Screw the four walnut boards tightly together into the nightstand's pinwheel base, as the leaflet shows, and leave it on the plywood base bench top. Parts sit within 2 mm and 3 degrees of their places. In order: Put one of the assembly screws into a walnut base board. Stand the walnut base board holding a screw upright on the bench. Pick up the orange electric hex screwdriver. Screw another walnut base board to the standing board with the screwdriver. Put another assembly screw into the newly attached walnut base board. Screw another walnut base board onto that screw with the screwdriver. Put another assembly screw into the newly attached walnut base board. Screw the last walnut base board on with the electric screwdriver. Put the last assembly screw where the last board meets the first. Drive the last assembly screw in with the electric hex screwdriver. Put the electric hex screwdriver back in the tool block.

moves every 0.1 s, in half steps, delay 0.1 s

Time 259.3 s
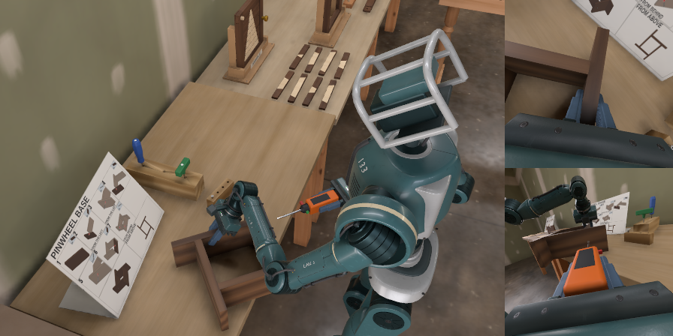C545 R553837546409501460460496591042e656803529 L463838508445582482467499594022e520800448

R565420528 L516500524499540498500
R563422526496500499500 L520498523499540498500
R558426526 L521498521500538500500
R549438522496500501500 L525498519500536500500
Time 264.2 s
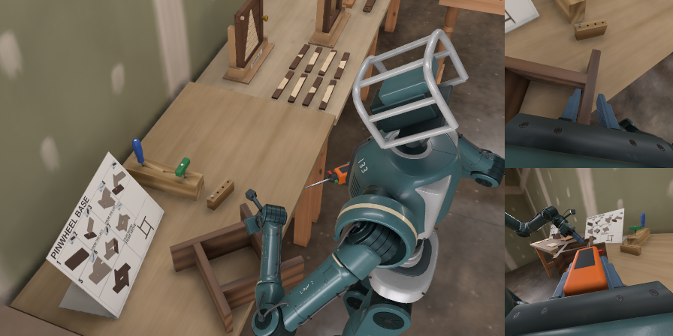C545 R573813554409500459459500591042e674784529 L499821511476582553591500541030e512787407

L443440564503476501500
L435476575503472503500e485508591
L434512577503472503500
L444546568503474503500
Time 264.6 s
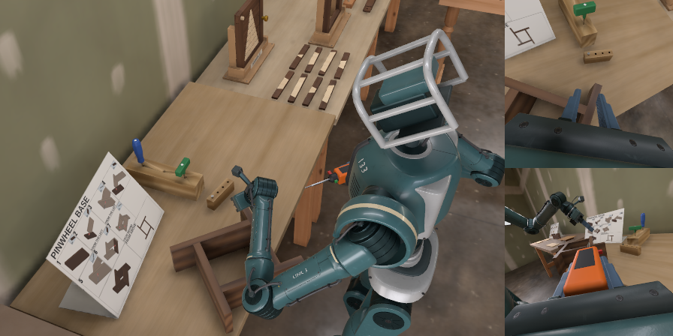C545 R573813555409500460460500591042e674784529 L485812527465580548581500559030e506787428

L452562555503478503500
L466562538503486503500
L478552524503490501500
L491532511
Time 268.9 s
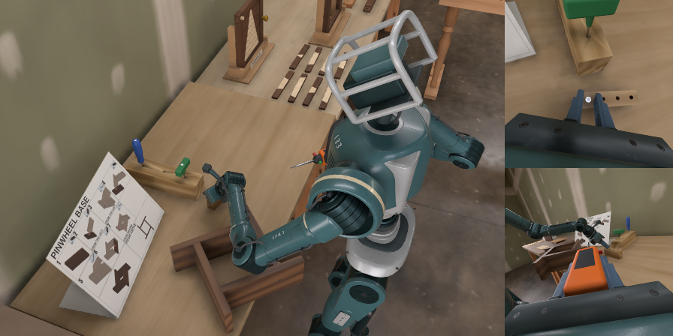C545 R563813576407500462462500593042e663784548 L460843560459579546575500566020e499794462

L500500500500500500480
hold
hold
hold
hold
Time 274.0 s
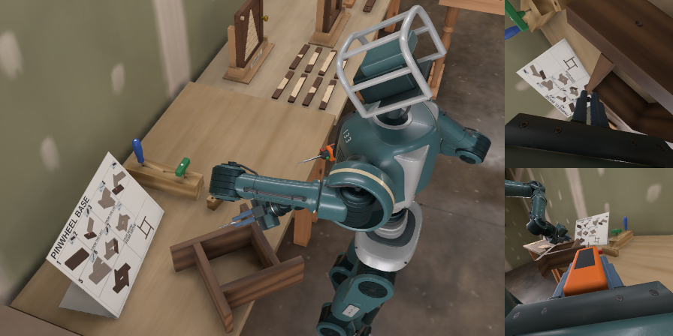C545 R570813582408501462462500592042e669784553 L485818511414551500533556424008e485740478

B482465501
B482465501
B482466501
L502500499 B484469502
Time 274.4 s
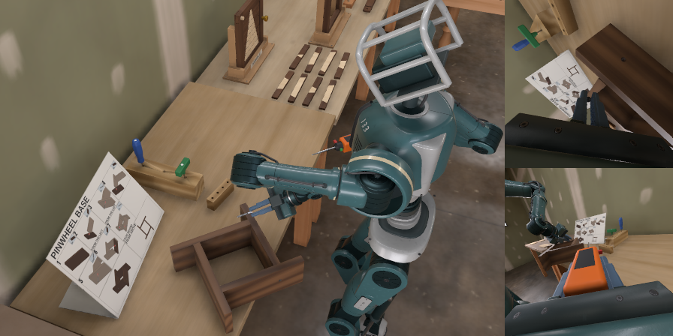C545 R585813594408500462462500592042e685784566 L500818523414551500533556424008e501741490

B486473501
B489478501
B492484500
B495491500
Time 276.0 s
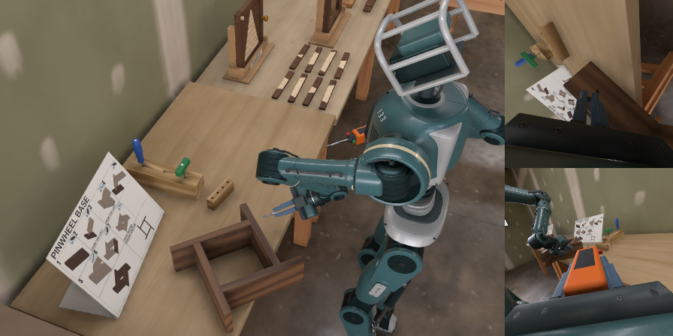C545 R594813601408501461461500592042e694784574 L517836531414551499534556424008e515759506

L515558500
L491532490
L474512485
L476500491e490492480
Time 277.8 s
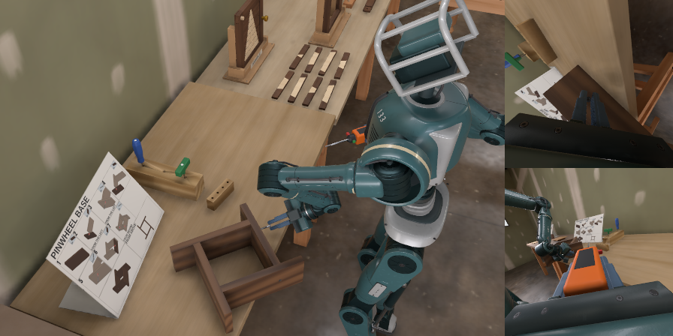C545 R594813602408500461461500592042e694784574 L510844527414551498535556425009e514762500

L495500497
L495500497
L495500497
hold
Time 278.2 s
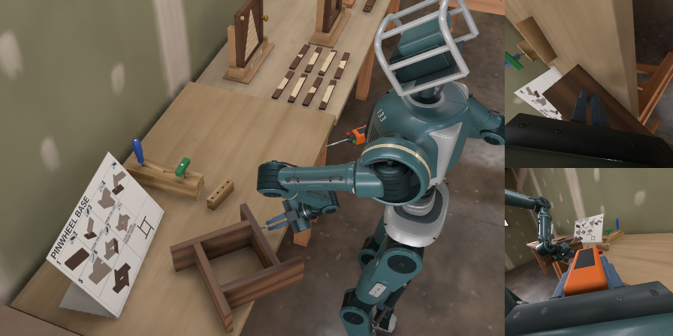C545 R594813601408500461461500592042e694784574 L509844527414551498535556425009e514761500

hold
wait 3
L497500499
hold
L495500497e496500489
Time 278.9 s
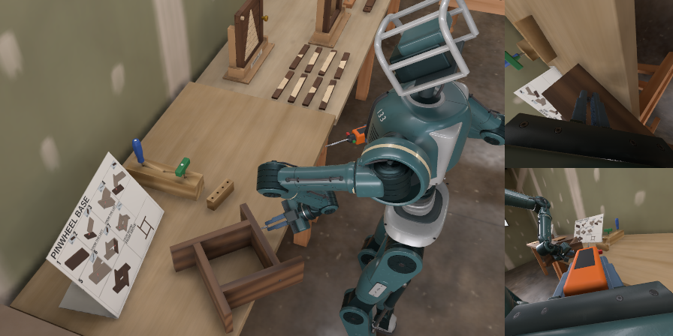C545 R594813601408500461461500592042e694784574 L508844526414551498535556425009e514761499

L492500496e498504486
L490500495
L491500497
L491500497
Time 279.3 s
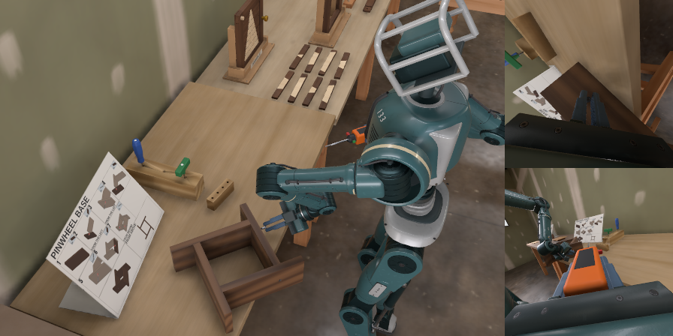C545 R594813601408500461461500592042e694784574 L506844526414551498535556425009e513761497

L492500496
L494500495
hold
hold
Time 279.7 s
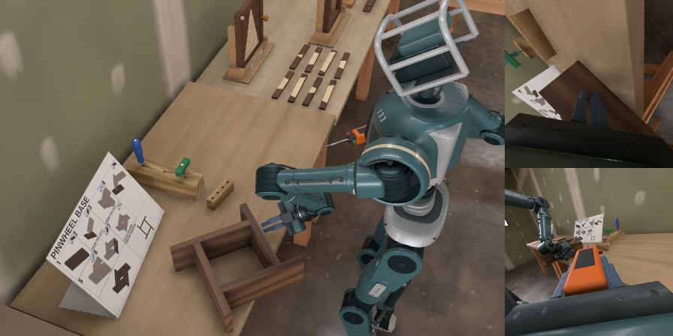C545 R594813601408500461461500592042e694784574 L505844525414551498535556425009e513760496

L500500500500500500540
L500500500500500500540
L500500500500500500540
L500500500500500500535
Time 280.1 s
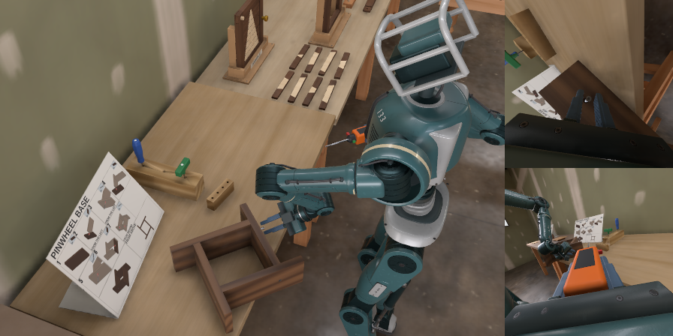C545 R594813601408500461461500592042e694784574 L505844525414551498535556425030e513760496

hold
hold
hold
hold
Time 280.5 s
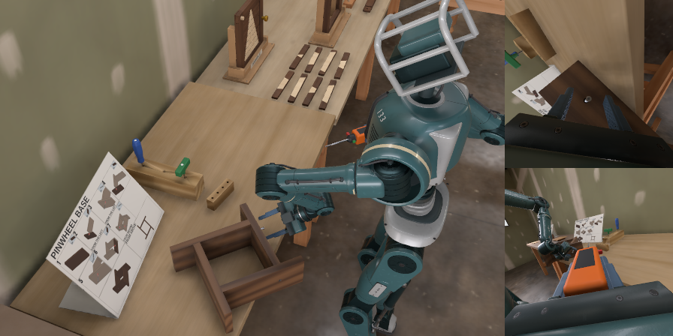C545 R594813601408500461461500592042e694784574 L505844525414551498535556425056e513760496

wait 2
L503498501
L514496504
L525492507
L535488512503498501500
L534484515507494502500
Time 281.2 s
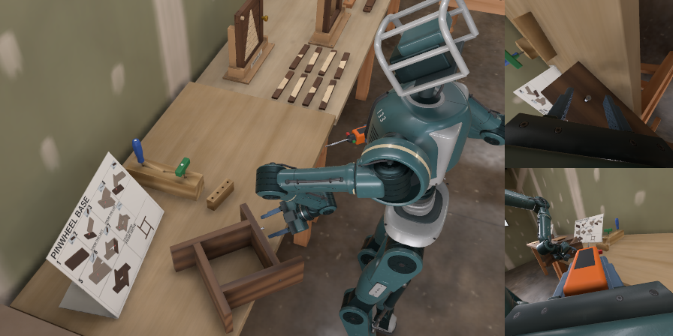C545 R594813601408500461461500592042e694784574 L509843526414551498535556425056e514761498

L519480513515484502500
L496478514521476502500
L485478513524474503500
L483478514526474502500
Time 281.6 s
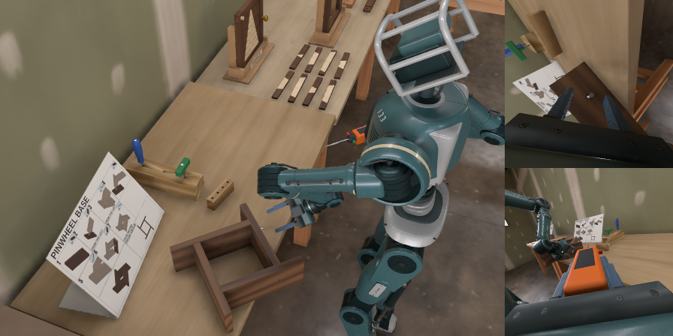C545 R594813601408500461461500592042e694784574 L511838529414551494543565437056e514762498

L483478514526474504500
L483480514526472504500
L485482513526472502500
L485482513526474502500e499508484
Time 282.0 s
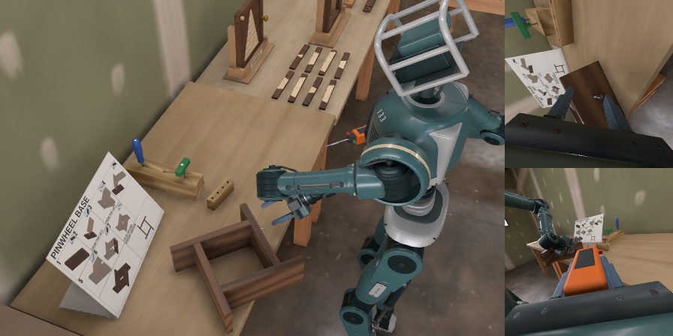C545 R594813601408500461461500592042e694784574 L508834532415550487551576460056e513763495

L485482513526474504500
L485482513525474505500
L485484513526474502500
L485484513526474502500
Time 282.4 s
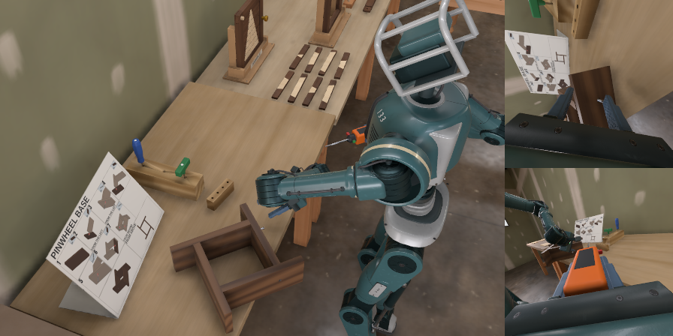C545 R594813601408500461461500592042e694784574 L505830535417551480554583486056e513765493

L483484514526472504500
L484486516526472504500
L486488515526474502500
L487488512526474502500
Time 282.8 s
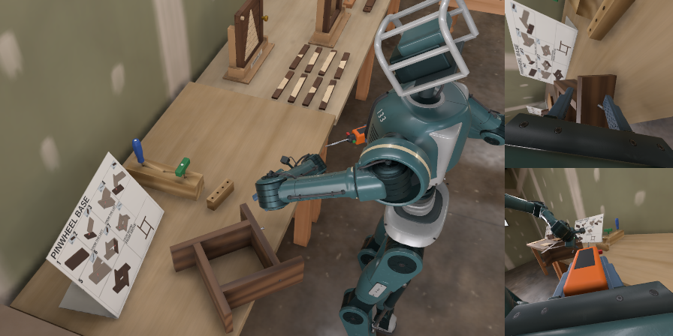C545 R594813601408500461461500592042e694784574 L502827537420554475553584510056e514766492

L485488513526474502500
L486488515526474502500
L486490515526474502500
L486492515526472504500
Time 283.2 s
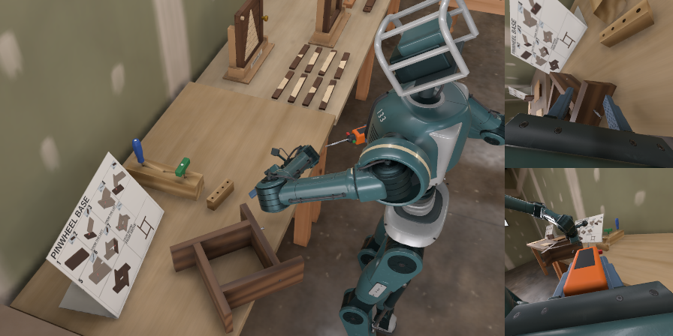C545 R594813601408500461461500592042e694784574 L499825540424558470547581536056e514767492

L486492515525472505500
L486492515524474503500
L486492515526474502500
L486494515526474504500
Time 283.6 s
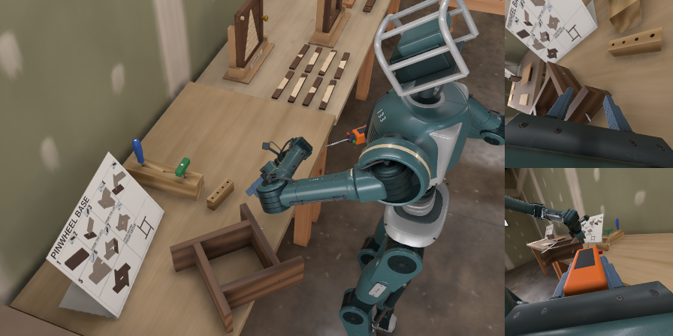C545 R594813602408500461461500592042e694784574 L496823543429562467534571561056e515769492

L486494517526474504500
L486496517526474502500
L486496517528472502500
L486498515526472502500
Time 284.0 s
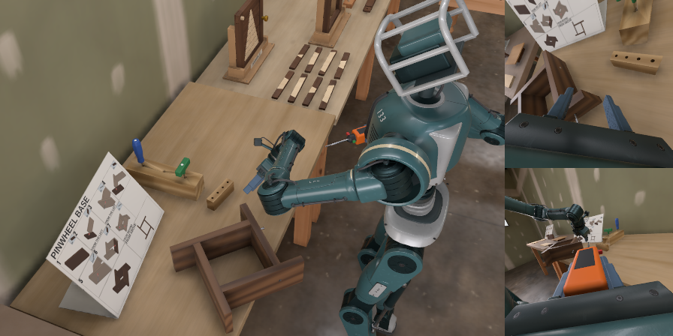C545 R594813601408500461461500592042e694784574 L493822546434567466521560577056e516771493

L486496515526474504500
L486498517526474504500
L486498517526474502500
L486500517526474502500
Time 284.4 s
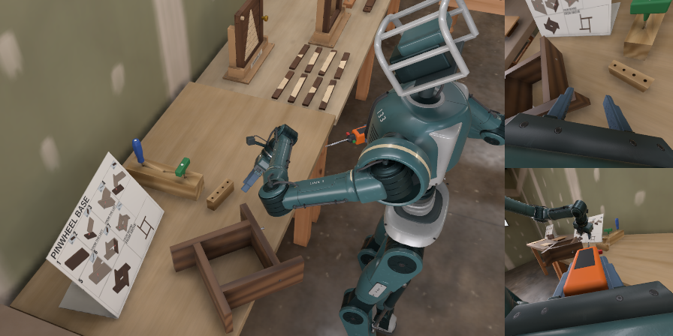C545 R594813601408500461461500592042e694784574 L490821550439572467502543590056e517773494

L486500517526474504500
L486500517526474504500
L485500517526472502500
L485502517526472502500
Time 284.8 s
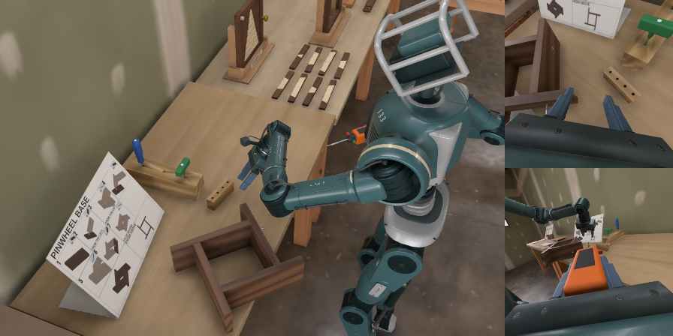C545 R594813601408500461461500592042e694784574 L487821553443577470484525595056e518775495

L486504517526474502500
L488504516524476503500
L490504514520480502500
L490502509515486502500
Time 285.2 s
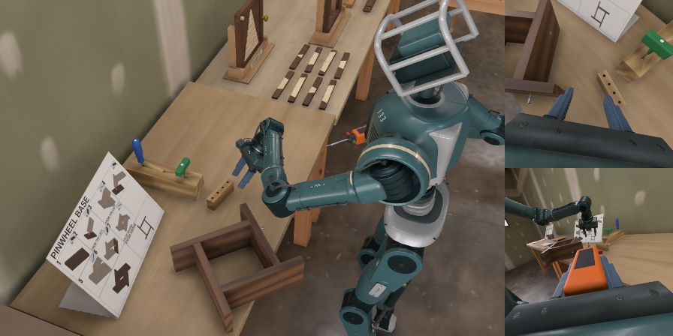C545 R594813601408500461461500592042e694784574 L484822557447581474465507593056e519777496

L495500504509492501500
L498500501
hold
hold
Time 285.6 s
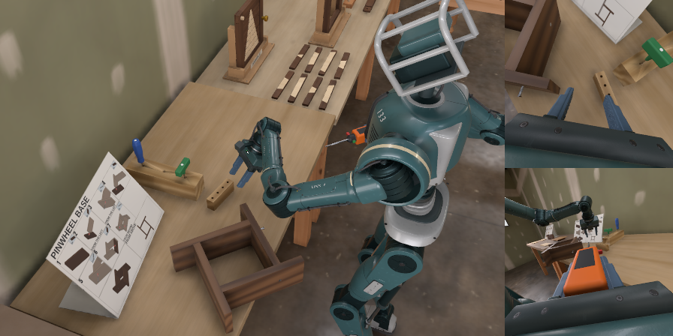C545 R594813601408500461461500592042e694784574 L483822558448582476458500591056e520778497

hold
B500503500
B499508500
B499513500
B498518500
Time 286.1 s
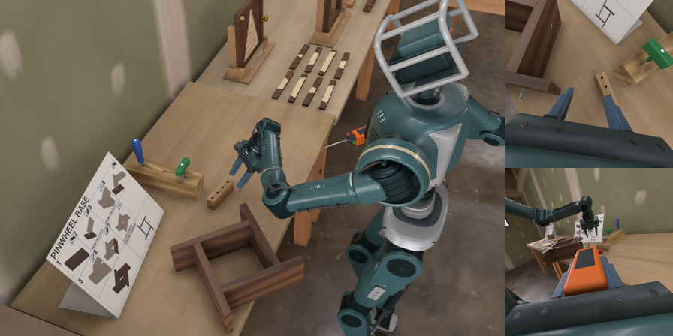C545 R593813599408500461461500592042e693784571 L482822555448582476458500591056e519778494

B498523500
B497527500
B497530499
B497533499
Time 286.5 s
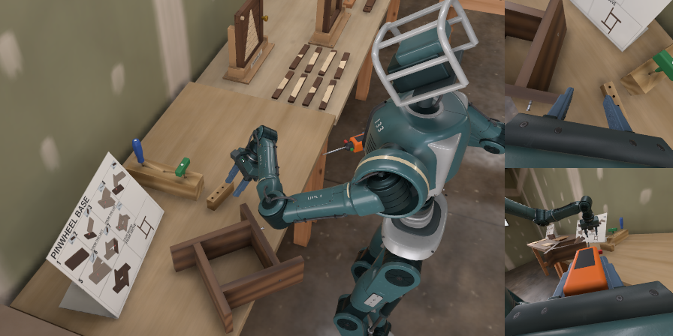C545 R590813590408500461461500592042e691784564 L479822547448582476458500591056e517778487

B497536500
B497537500
B496538500
B496537499
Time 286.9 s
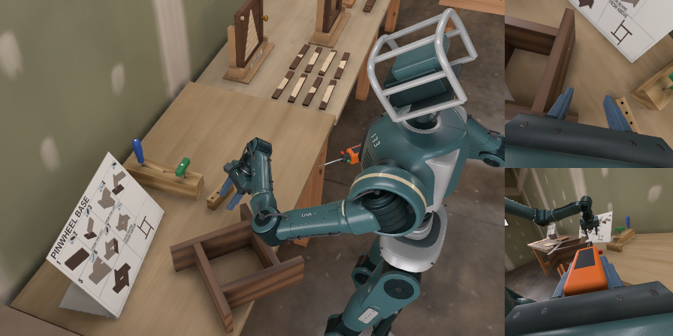C545 R585813575408500462462500592042e686784550 L474822532448582476458500591056e512778473

B496536499
B497534500
B497532500
B497529500
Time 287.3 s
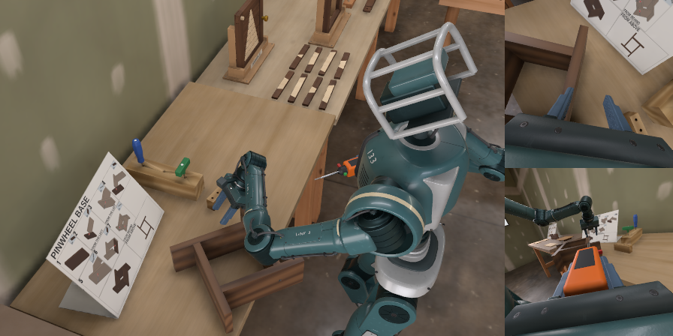C545 R581813561408500462462500592042e682784535 L470822518448582476458500591056e507778458

B498525499
B498520500
B498516500
B499511500
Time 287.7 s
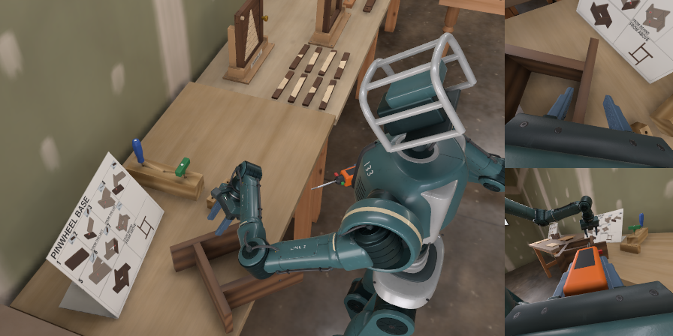C545 R578813551408501462462500592042e678784523 L467822507448582476459500591056e504778446

hold
hold
hold
hold
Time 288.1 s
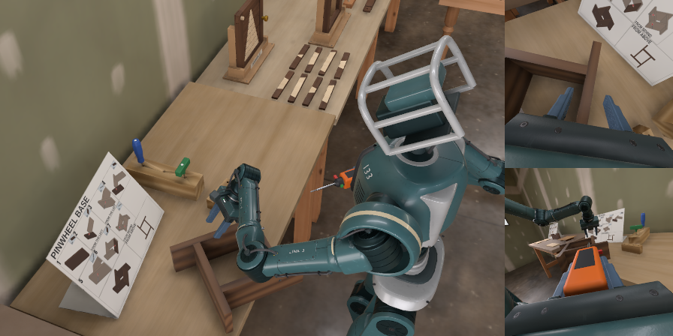C545 R577813550408500462462500592042e678784521 L466822507448582476459500591056e503778445

hold
hold
hold
R482510495 L492508494
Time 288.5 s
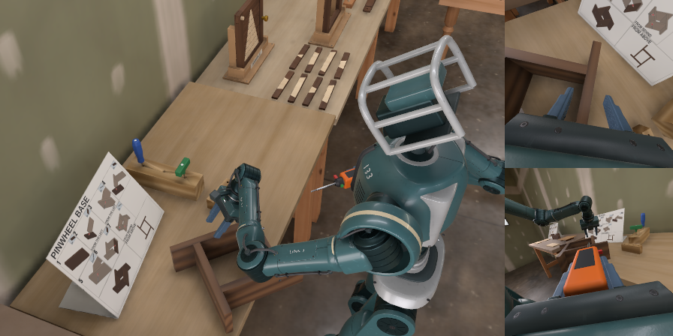C545 R577813550408500462462500592042e678784522 L466822507448582476459500591056e503778445

R460520487500498500500 L482520489
R438532482 L475534487
R425540482500498500500 L477542488
R420542479 L487546492
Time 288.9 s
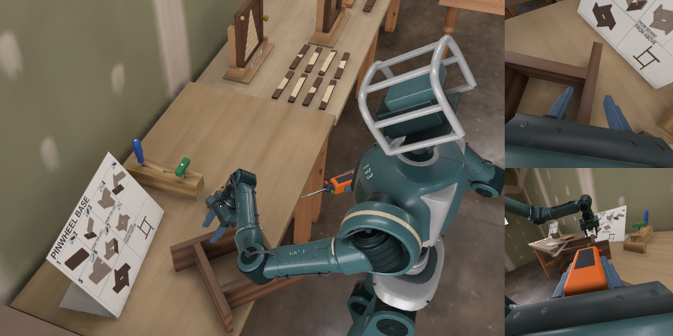C545 R566819546408500461461500592042e672793524 L462829504448582476459500591056e504779443

R422542478500496500500 L495546497
R433536481 L501538502
R450526486500498500500 L501530502
R472514492 L500516500
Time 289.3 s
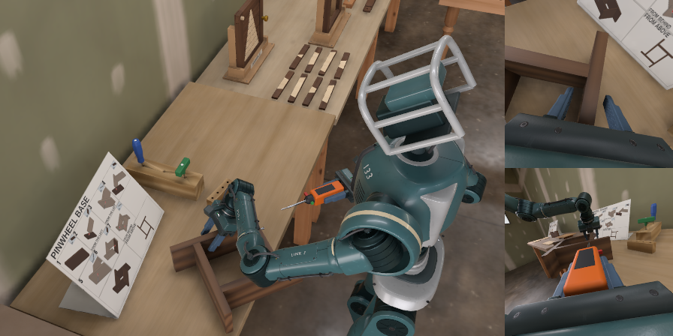C545 R551827542409500459459500591042e662802528 L461837504448582476459500591056e506782444

hold
hold
hold
hold
L500500500500500500460
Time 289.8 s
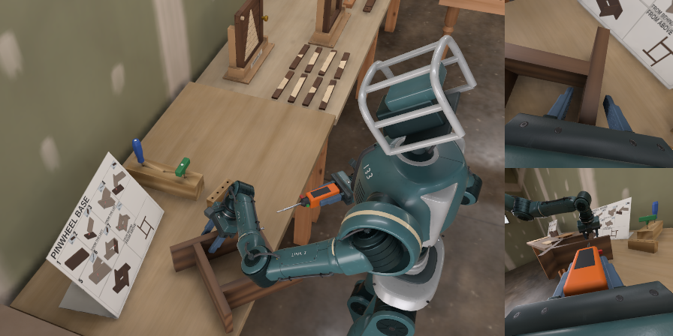C545 R550828542409500459459500591042e661803528 L461838504448582476459500591056e506782444

L500500500500500500460
L500500500500500500460
L500500500500500500460
hold
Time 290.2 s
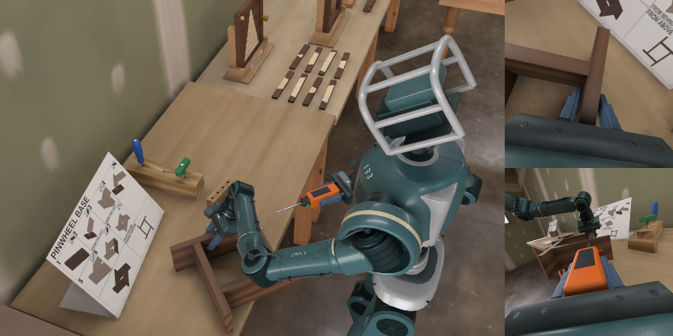C545 R550828542409500459459500591042e661803528 L461838504448582476459500591023e506782444

hold
hold
hold
hold
hold
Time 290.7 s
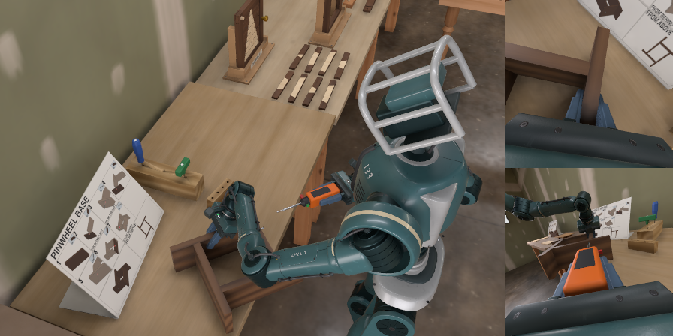C545 R550828542409500459459500591042e661803528 L461838504448582477459499591022e506782444

L502502499
L502506499
L502510499
L502514499
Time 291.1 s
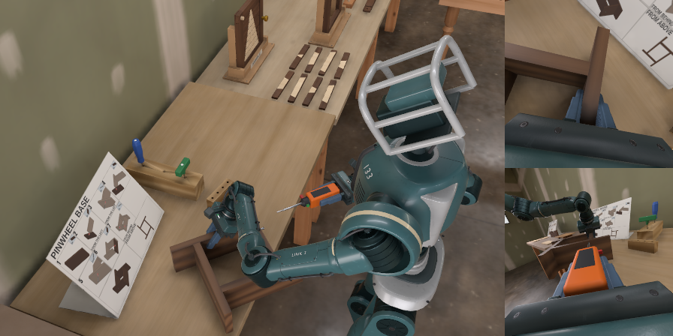C545 R550827542409500459459500591042e661803528 L461838504448582477459499591022e506782444

hold
hold
hold
R494522500
R487548498500502500500
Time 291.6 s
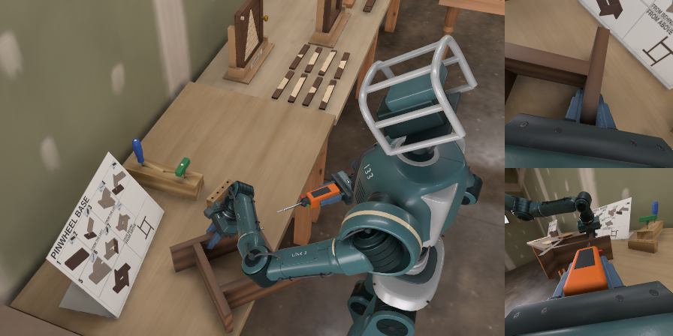C545 R550828542409500459459500591042e661803528 L461838504448582477459500591022e506782444

R480564496500504500500
R475564495
R473548494
R474530491
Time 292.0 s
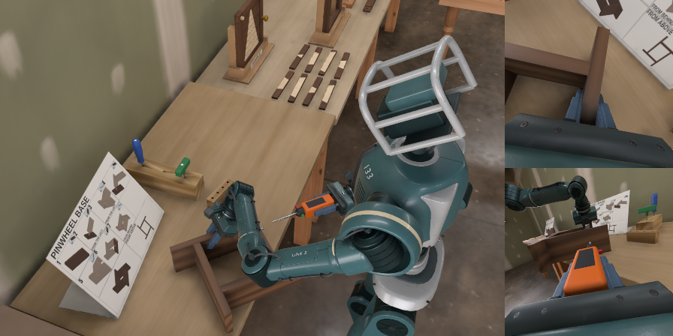C545 R545842541408500460460500592042e653808527 L461838504448582477459500591022e506782444

R483512493
hold
hold
L501512497
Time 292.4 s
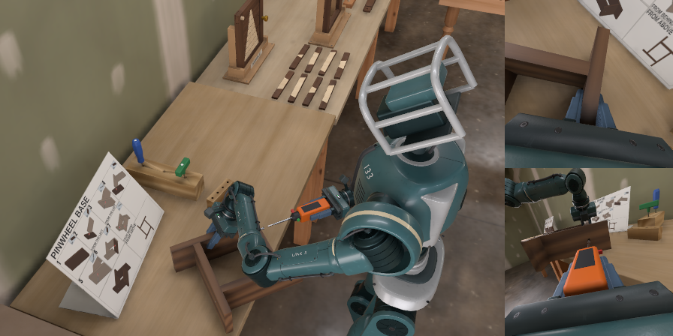C545 R543843540408500460460500592042e651809527 L461838504448582477459500591022e506782445

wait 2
R493502498
R486502496
R484502495
R488500495
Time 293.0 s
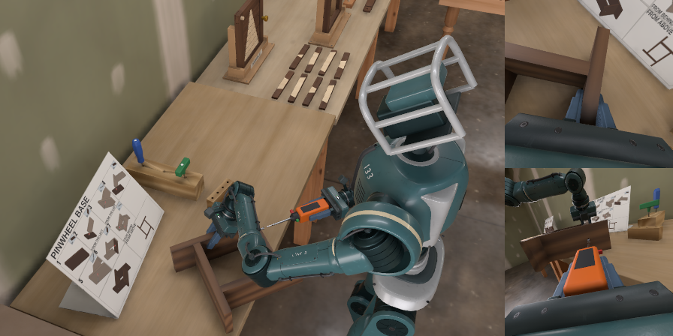C545 R542844540408500460460500592042e650810527 L461838504448582477459500591022e506782445

R491500497
R491498497
R491498497
R491498497
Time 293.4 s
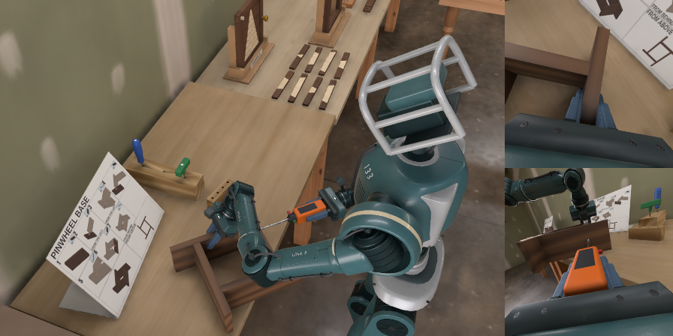C545 R540844539408500460460500592042e648810527 L461838504448582477459500591022e506782445

R491498497
R489498497
R491496497 L504512499
R486496494 L506512500
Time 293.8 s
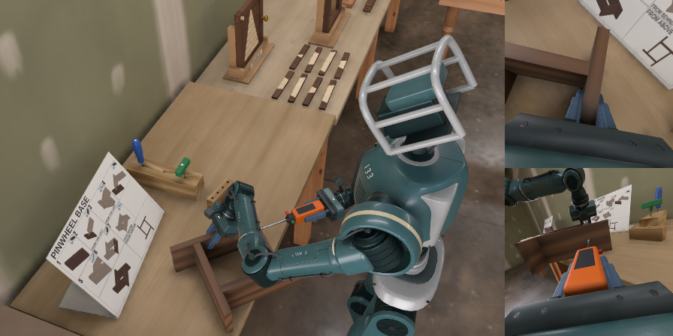C545 R539844538408500460460500592042e648811527 L461838504448582477459500591022e506782445

R483498493 L509512501499500498500
R481498491 L511512503501500497500
R478496490 L514512504
R477496488 L516512505501500496500
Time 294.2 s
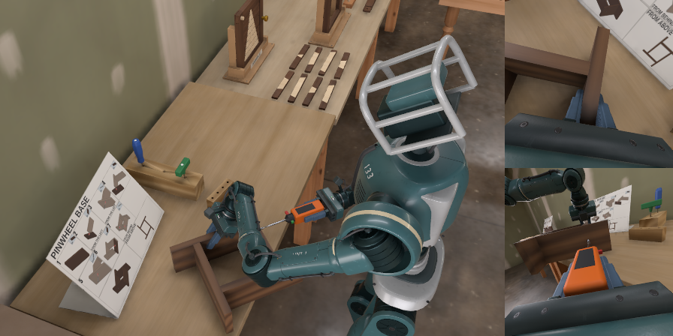C545 R538844538408500460460499592042e647811527 L461838504448582476458500591022e506782444

R477496488
hold
R477498488
R477498488
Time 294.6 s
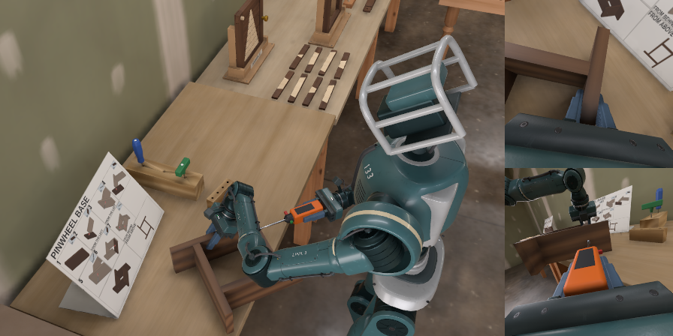C545 R538844538408500460460499592042e647811527 L461838503448582476457500590022e506782444

R476498489
R476496489 L518512509
R477496488
R477498488
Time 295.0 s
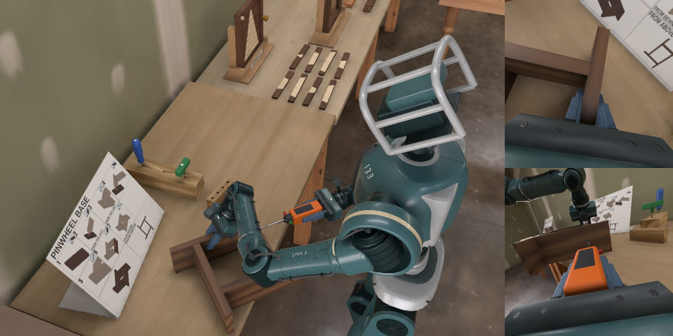C545 R537844538408500460460498592042e646811527 L461838503448582476457500590022e506782444

R477498488
R476498489
R475496487
hold
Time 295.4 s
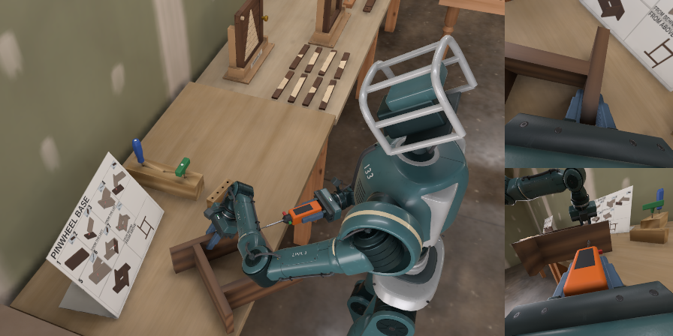C545 R536844538408500460460498592042e646811527 L461838503448582476457500590022e506782445

R475498487
R475498487
hold
R475496487
